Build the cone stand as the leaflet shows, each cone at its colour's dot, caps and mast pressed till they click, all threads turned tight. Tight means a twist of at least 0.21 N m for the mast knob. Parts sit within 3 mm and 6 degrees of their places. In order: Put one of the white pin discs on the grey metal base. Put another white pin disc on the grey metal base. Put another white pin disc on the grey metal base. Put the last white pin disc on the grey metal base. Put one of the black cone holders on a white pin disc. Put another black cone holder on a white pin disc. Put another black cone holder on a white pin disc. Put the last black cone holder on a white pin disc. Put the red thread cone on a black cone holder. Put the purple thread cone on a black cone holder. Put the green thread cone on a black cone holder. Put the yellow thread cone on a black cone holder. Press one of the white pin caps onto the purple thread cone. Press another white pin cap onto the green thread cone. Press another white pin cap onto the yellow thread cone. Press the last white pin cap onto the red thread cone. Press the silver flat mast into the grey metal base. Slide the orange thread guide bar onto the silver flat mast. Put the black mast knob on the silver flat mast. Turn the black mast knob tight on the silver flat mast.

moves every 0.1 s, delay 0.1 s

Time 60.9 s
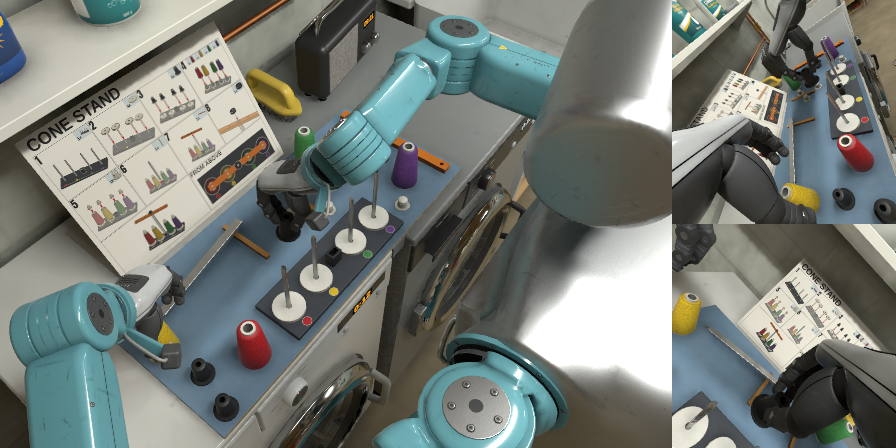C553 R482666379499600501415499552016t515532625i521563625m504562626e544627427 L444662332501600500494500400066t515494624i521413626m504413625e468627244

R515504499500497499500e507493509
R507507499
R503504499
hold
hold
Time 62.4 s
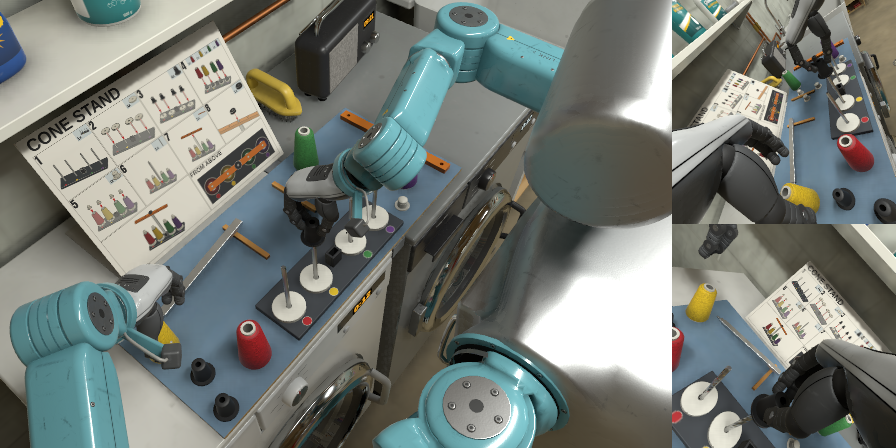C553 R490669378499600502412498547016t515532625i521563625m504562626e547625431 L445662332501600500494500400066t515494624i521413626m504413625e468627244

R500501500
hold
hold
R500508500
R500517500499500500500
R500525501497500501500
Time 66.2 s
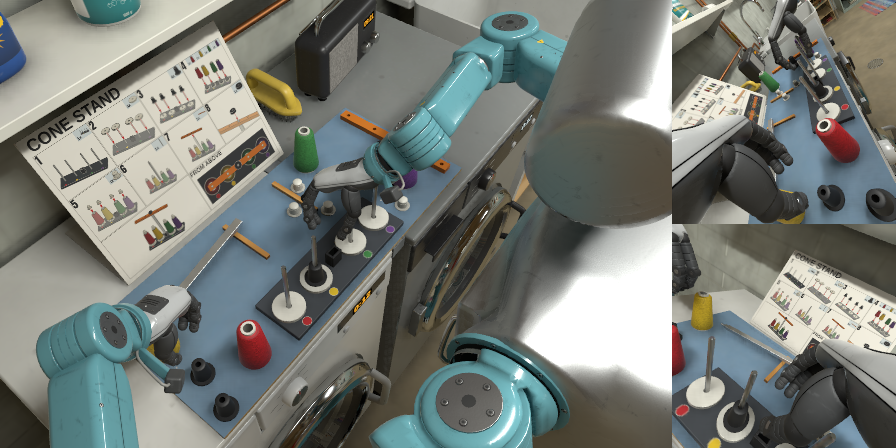C553 R497680389484595472411498545036t515521625i521572625m504572626e571639448 L446681335500600500477500403035t515478624i521428625m504429625e466632247

R523468535504491499500 L501533503500506500500
R525476539505488499500 L502526502500504500500
R526483542505487499500 L501516501
R528488543506486499500 L500507501
R528491544507485499500
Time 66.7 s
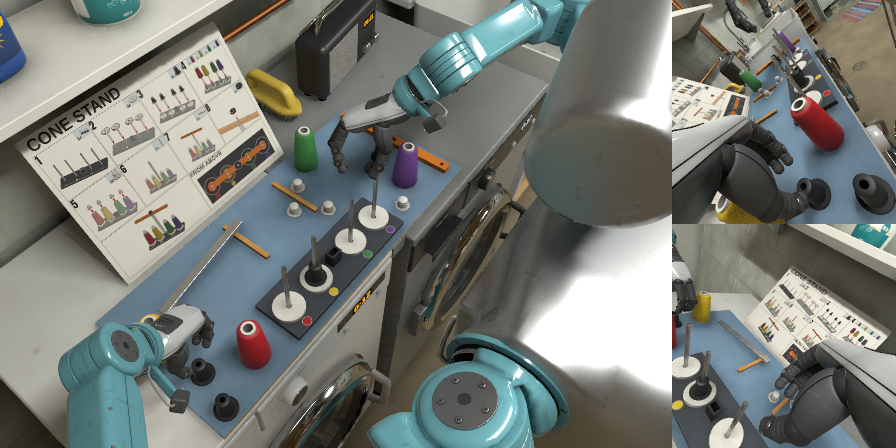C553 R510666408489597478404496527036t515521625i521572625m504572626e594627457 L446695337500600500469500405035t515478624i521428625m504429625e465636250

R528494544507484498500
R528495544507484498500
R528496544507484499500
R529497544507484499500
R529498544507484498500
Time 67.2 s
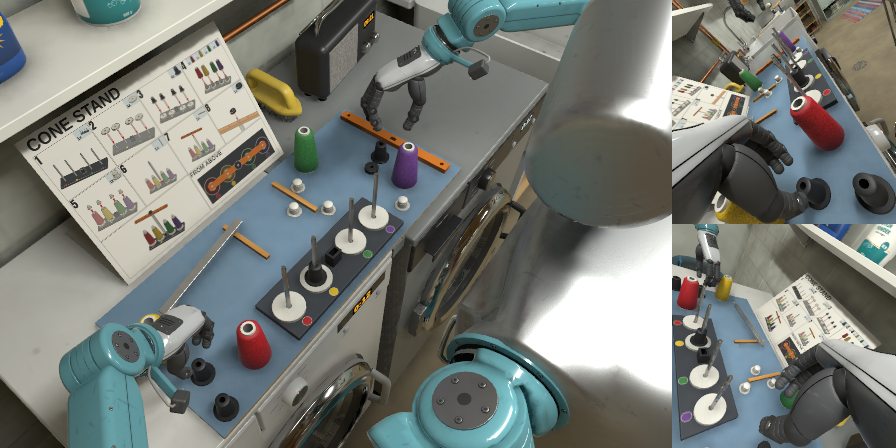C553 R525663432496599488400496499036t515521625i521572625m504572626e619625456 L446695337500600500469501405035t515478624i521428625m504429625e465636251

R527498542507485498500
R524498538507486499500
R520498531506488499500
R516499524504491499500
R510500515503494499500
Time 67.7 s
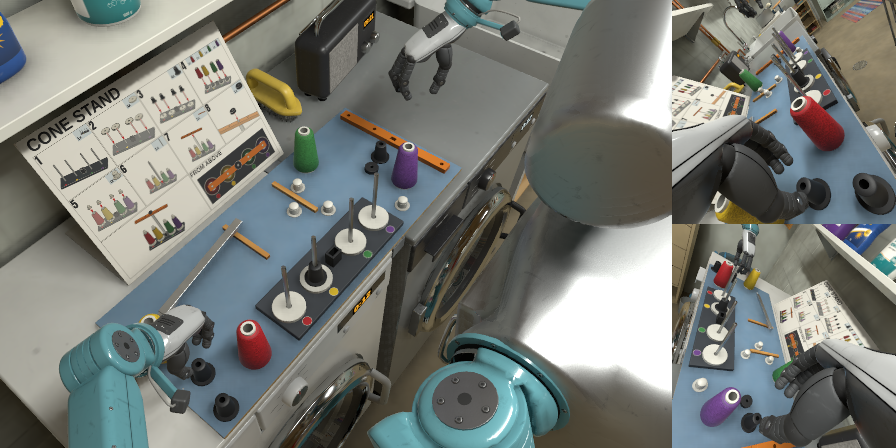C553 R538662451500600498403499475036t515521625i521572625m504572626e631626453 L446695337500600500469500405035t515478624i521428625m504429625e465636251

R504501507
hold
R500500500
hold
L500501500
L501507499
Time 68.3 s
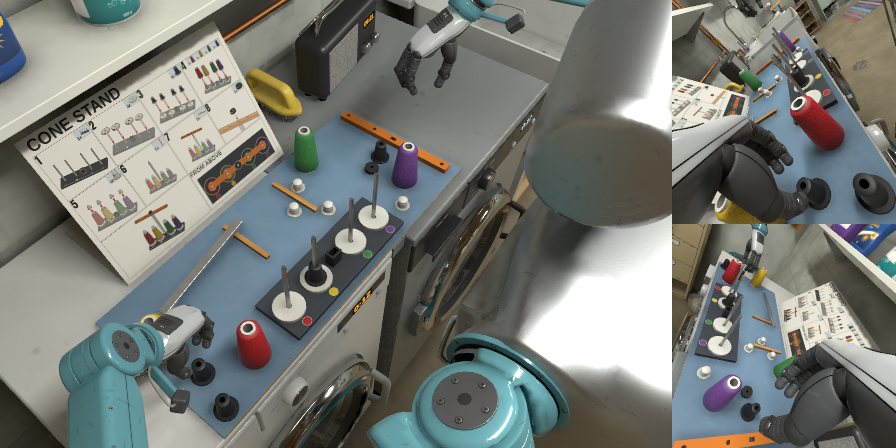C553 R540662454500600500404500471036t515521625i521572625m504572626e632626452 L446695337500600500469500405035t515478624i521428625m504429625e465636251

L501514499
L501517500500501500500
L500516500
L500512500
L500508500
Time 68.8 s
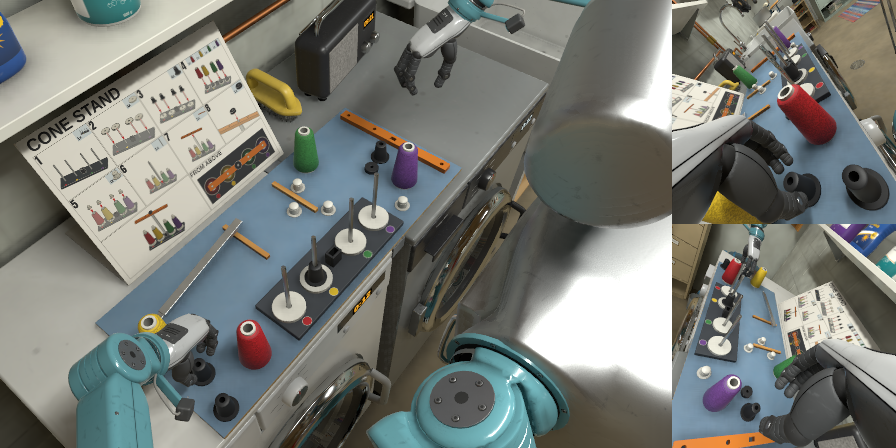C553 R540662454500600500404500471036t515521625i521572625m504572626e632626452 L446702336501600500468500405035t515478624i521428625m504429625e465638251

L500505500
hold
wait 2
Lt500495500i500506500m500505500
Lt500489500i500511500m500511500
Lt500488500i500512500m500512500
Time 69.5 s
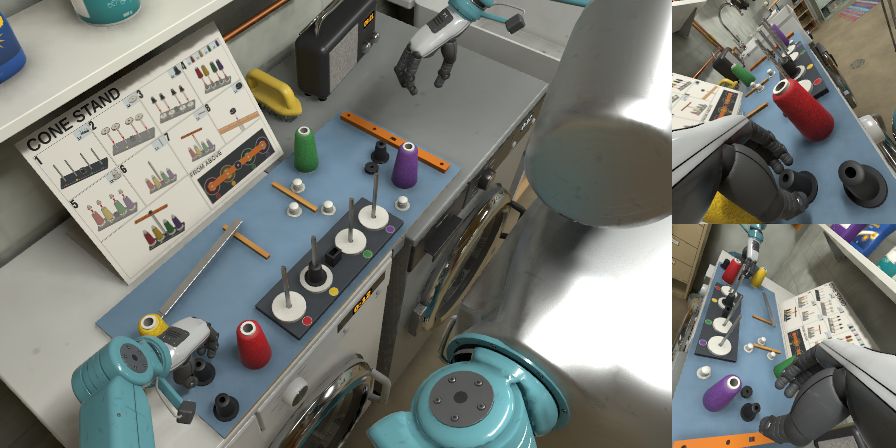C553 R540662454500600500404500471036t515521625i521572625m504572626e632626452 L446704336500600500468500405033t515477624i521429625m504429625e464639252

Lt500498500i500502500m500501500
Lt500495498i500503498m500500499
Lt501493497i499504498m500501498
L500495500t501494498m500502499
L501487500t500497500i500503500
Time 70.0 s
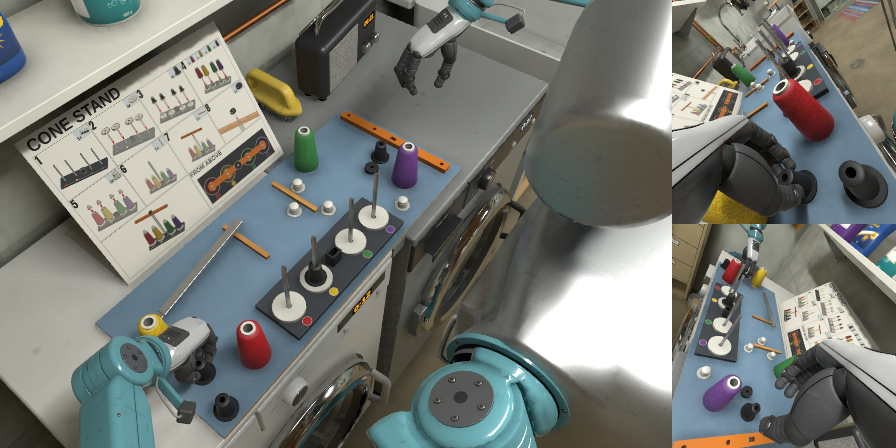C553 R540662454500600500404500471036t515521625i521572625m504572626e632626452 L446704336500600500468500405017t515469624i521438625m504437625e464639252

L502476502t500497500
L503467503500501500500
L508460507499503500500t500495499m500502500
L515457513499506500500
L522460520500509500500e491491515
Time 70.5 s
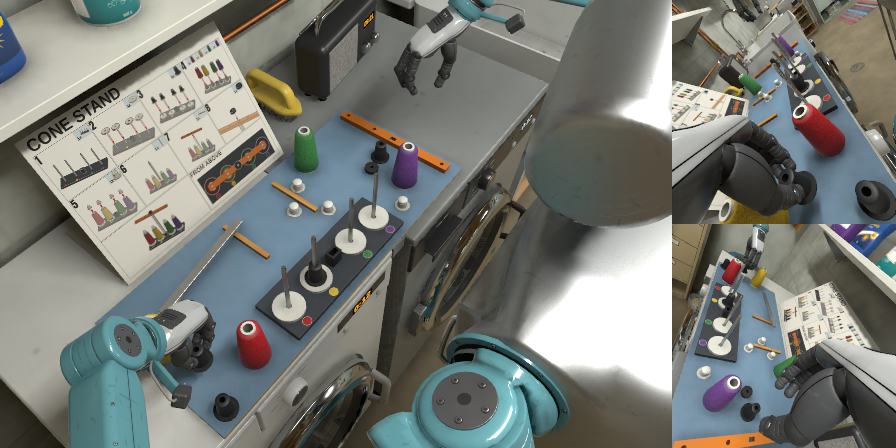C553 R540662454500600500404500471036t515521625i521572625m504572626e632626452 L448690338500600500466500406017t515469624i521438625m504437625e464635251

L528465524500512499500e489491520
L532470527500514499500
L534473529500516500500
L534475530500516500500
L534478530500516499500
